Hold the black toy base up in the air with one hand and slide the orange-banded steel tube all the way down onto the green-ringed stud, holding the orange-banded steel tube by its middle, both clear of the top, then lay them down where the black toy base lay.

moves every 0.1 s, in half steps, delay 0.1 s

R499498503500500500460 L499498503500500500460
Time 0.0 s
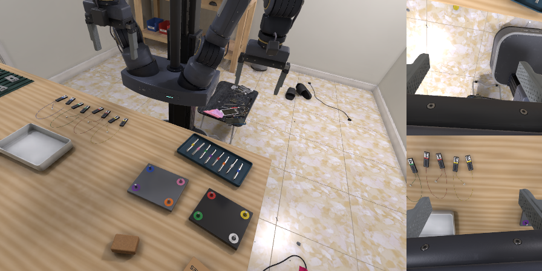C544 R442570404500600500595500469110e414516477 L549581391500600500405500531110e545514469

R498502501500502500460 L493506494500502500460
R497506499500504500460 L486520482500504500460
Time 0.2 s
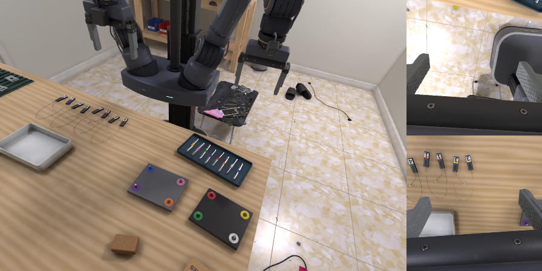C544 R442570404500600500595500469110e414516477 L548582391500600500405500531110e545514468

R498512494500506500500 L478536468500506500500
R497516493500506500460 L474548457500510500460
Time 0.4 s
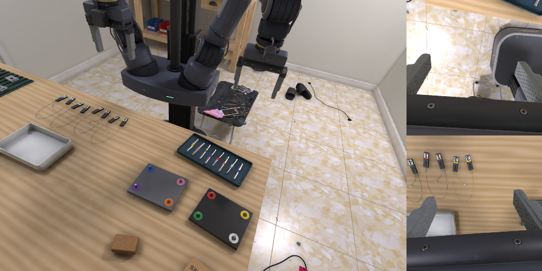C544 R442571404500600500594500467082e414516477 L546586387500600501406500533092e544514464

R499518492500508500460 L468556448497512499460
R499518492500508500460 L464560443497512499460
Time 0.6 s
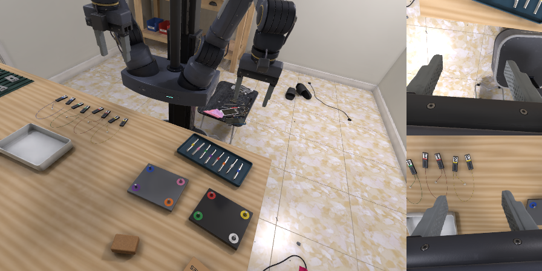C544 R442573402500600500593500464053e415517476 L543592381500600500407500537063e544516458

R499520492500508500473 L463562441498512501460
R496520491497510499500 L466562443498512501470
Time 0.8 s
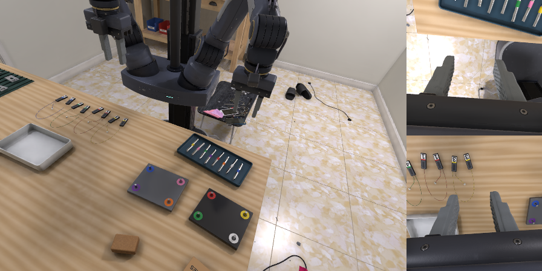C544 R442576401500600501592500461026e415517475 L538601373500600500410500543027e543519450

R498518490497510499500 L466564443498512501500
R497518493500508500500 L466566447500510500500
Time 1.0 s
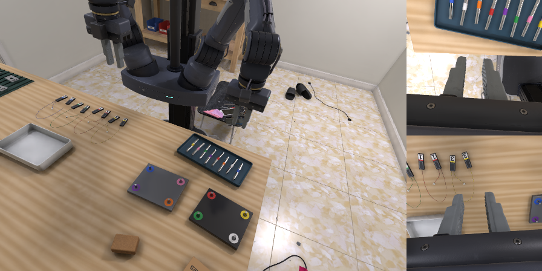C544 R442578400500600500590500457026e415517474 L535608367500600500411500546018e543522443

R498520490500508500500 L470568452500510500500
R498520490500510500500 L475566460497508499500
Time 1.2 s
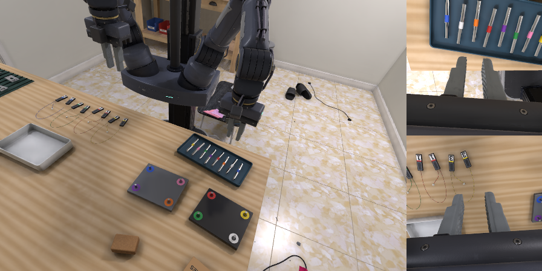C544 R442580399500600500590500455026e416518473 L533613363500600501413499549018e541526435

R497518493500510500500 L482562473497506499500
R497518493500508500500 L487556484498504501500
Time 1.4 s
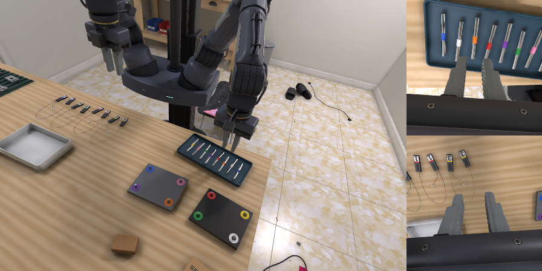C544 R442582397500600500588500452026e416519472 L531620359500600500414500551018e540529431

R497516493500508500500 L493548492
R498512494500506500500 L497536499500502500500
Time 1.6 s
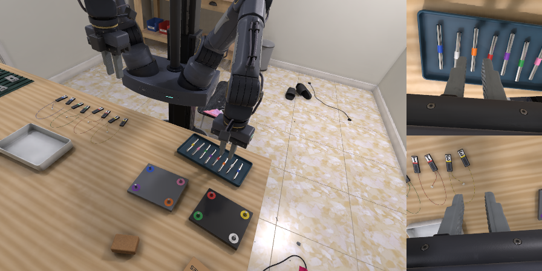C544 R442584396500600500586500449026e416519470 L530627358500600500414500552018e540532428

R499506496 L499520503
hold
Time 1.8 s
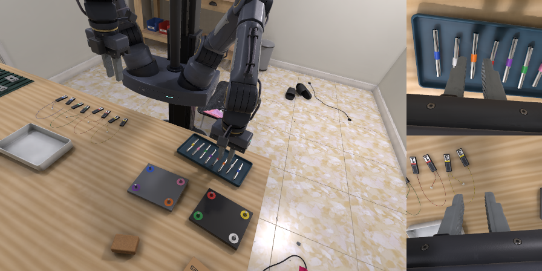C544 R442585396500600500586500448026e417520470 L530629358500600500415500552018e540533427

hold
hold
hold
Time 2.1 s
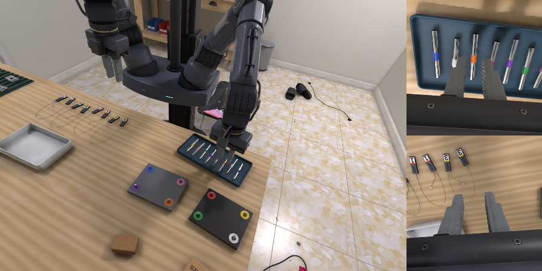C544 R442585395500600500586500448026e417520470 L530629358500600500415500552018e540533427

hold
R498498505 L500496504
hold
R498498505
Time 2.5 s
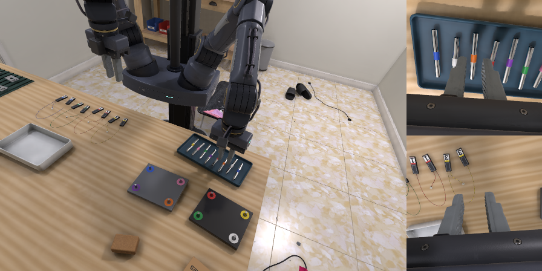C544 R441585396500600500586500448026e417519470 L530629358500600500415500552018e540532427

hold
hold
R499498503 L499502503
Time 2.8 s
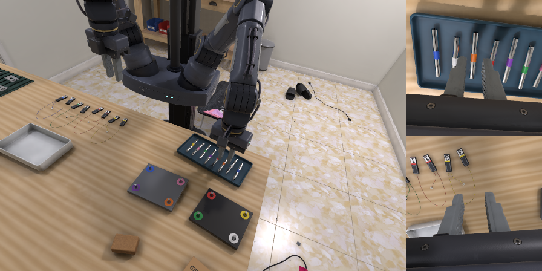C544 R441585396500600500586500448026e416519470 L530629358500600500415500552018e540532427

L499508503
L501514502500498500500
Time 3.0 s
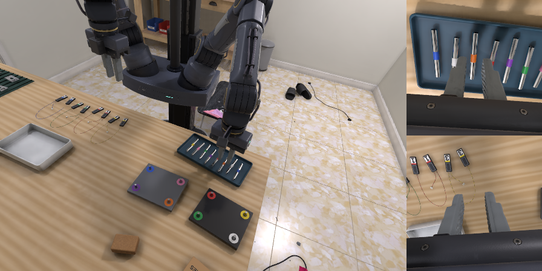C544 R441585396500600500586500448026e416519470 L530630358500600500415500552018e540533427

L501518502
L499518503
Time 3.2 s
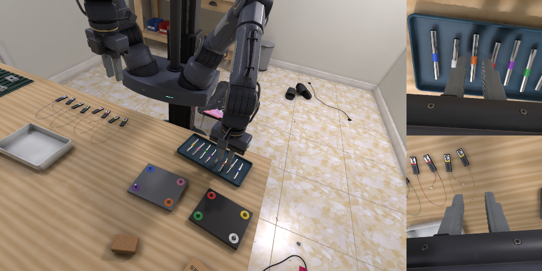C544 R441585396500600500586500448026e416519470 L530632358500600500414500551018e540533426

L499516503
L499512503
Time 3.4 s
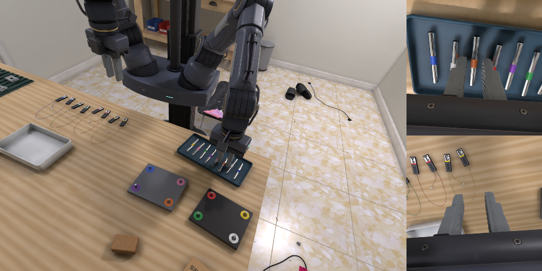C544 R441585396500600500586500448026e416519470 L530634358500600500414500551018e540534425

L499508503
hold
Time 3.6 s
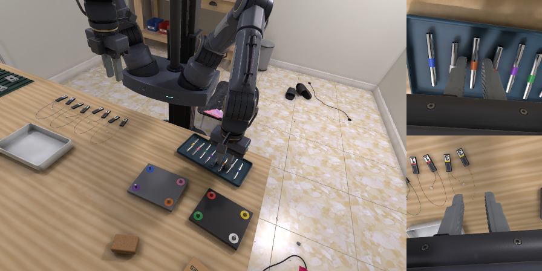C544 R441585396500600500586500448026e416519470 L530635359500600500414500551018e540535425

hold
L498498501498500501481
hold
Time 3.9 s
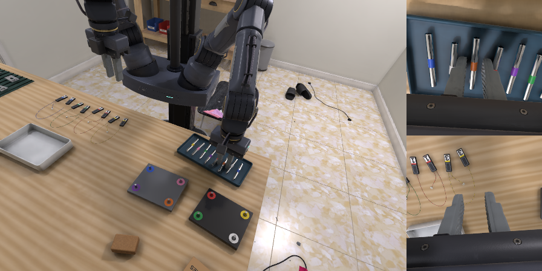C544 R441585396500600500586500448026e416519470 L530635358500600500414500551018e540535425

hold
hold
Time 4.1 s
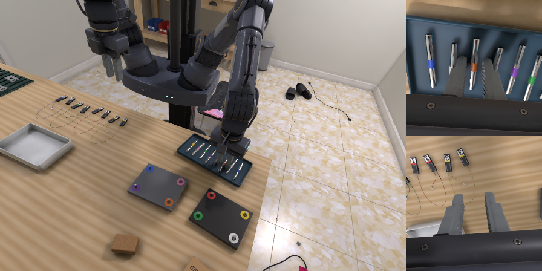C544 R441585396500600500586500448026e416519470 L530635358499600500414500551018e540534425

hold
hold
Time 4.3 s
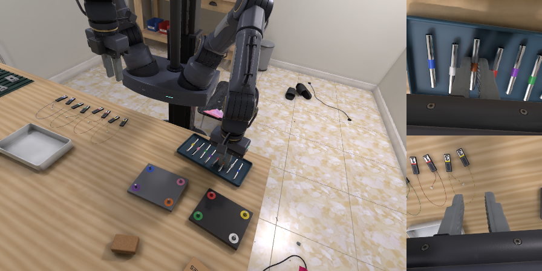C544 R441585396500600500586500448026e416519470 L530635358499600500414500551007e540534425

hold
hold
L499480503
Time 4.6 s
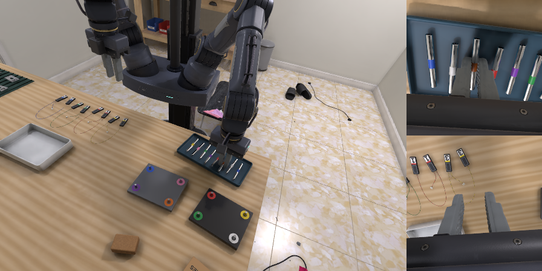C544 R441585396500600500586500448026e416519470 L530635358499600500414500551007e540534425

L499462503
L493446505
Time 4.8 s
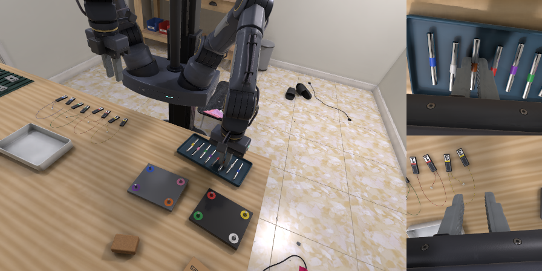C544 R441585396500600500586500448026e416519470 L530630358499600499414500551007e540533426

L487440510
L469448519
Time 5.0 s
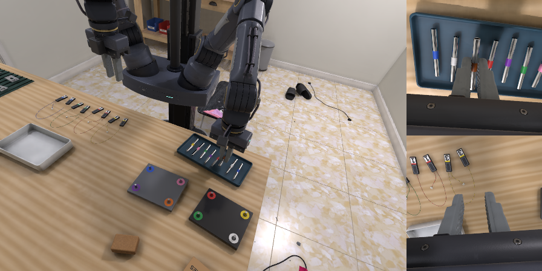C544 R441585396500600500586500448026e416519470 L528624359499600499414500551007e540530429

L447462528
L423478540
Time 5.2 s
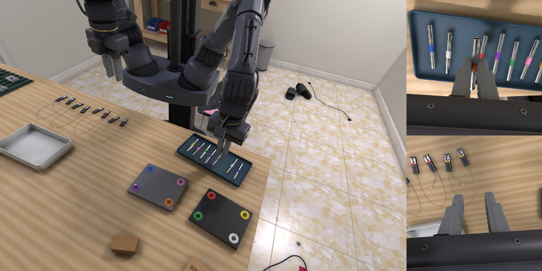C544 R441585396500600500586500448026e416519470 L524621362499600499414500551007e538528431

L409490547
L402496552
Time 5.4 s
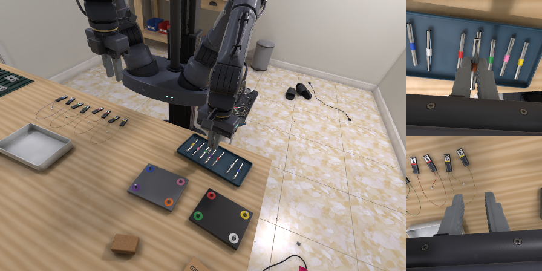C544 R441585396500600500586500448026e416519470 L514620366500600499414500551007e536525433

L402498552
L404500550
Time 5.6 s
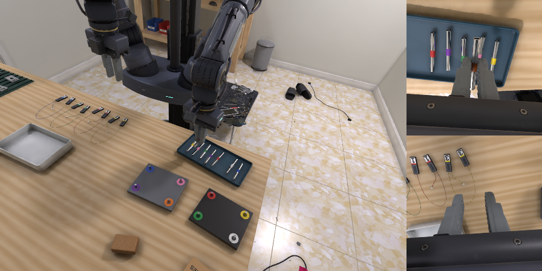C544 R441585396500600500586500448026e416519470 L504620372500600499414500551007e533524435

L404502550
L418512544
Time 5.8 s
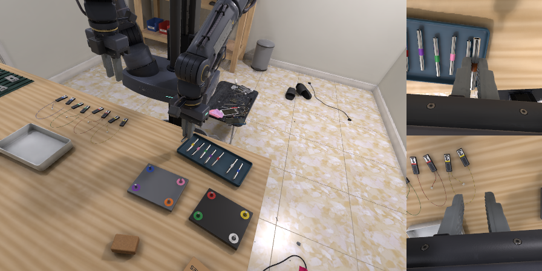C544 R441585396500600500586500448026e417519470 L494620377500600499414500551007e529523436

L436526534
L461540522
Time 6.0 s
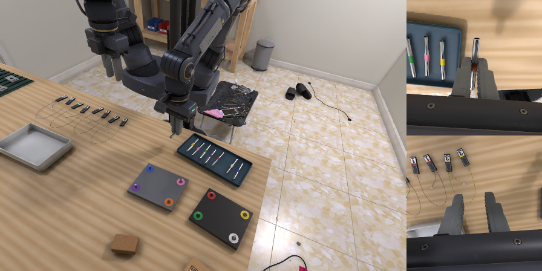C544 R441585396500600500586500448026e417519470 L487623380500600499414500551007e526523435

L479552513
L491552506500500500500
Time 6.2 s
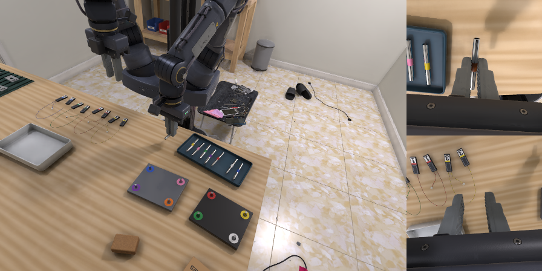C544 R441585396500600500586500448026e416519470 L484630382500600500414500551007e524524432

L499544503
L500528500
